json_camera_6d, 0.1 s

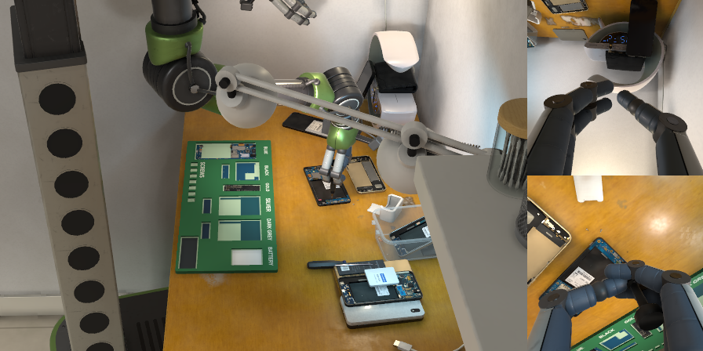R 152 12 1699, -10 88 46, -44 38 -82, 0, tips 0 4 125, 12 -1 128, -12 4 128. L 95 -357 1783, 76 57 31, 8 -55 83, 4, tips 0 11 146, 12 -10 147, -12 -10 147. Base. Camera 1054, 0 -81 -58
{"right": {"position": [0.152, 0.012, 1.699], "rotation": [0.893, 0.287, -0.346, -0.437, 0.377, -0.816], "gripper": 0.000, "thumb": [0.000, 0.004, 0.125], "index": [0.012, -0.001, 0.128], "middle": [-0.012, 0.004, 0.128]}, "left": {"position": [0.095, -0.357, 1.783], "rotation": [-0.642, 0.609, 0.466, 0.078, -0.553, 0.830], "gripper": 0.004, "thumb": [0.000, 0.011, 0.146], "index": [0.012, -0.010, 0.147], "middle": [-0.012, -0.010, 0.147]}, "base": [0.000, 0.000, 0.000]}

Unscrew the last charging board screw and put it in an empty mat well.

{"right": {"position": [0.155, 0.014, 1.698], "rotation": [0.693, 0.444, -0.569, -0.709, 0.271, -0.652], "gripper": 0.000, "thumb": [0.000, 0.018, 0.112], "index": [0.012, -0.015, 0.119], "middle": [-0.012, -0.007, 0.121]}, "left": {"position": [0.095, -0.357, 1.783], "rotation": [-0.642, 0.609, 0.466, 0.078, -0.553, 0.830], "gripper": 0.005, "thumb": [0.000, 0.012, 0.146], "index": [0.012, -0.011, 0.147], "middle": [-0.012, -0.010, 0.146]}, "base": [0.000, 0.000, 0.000]}
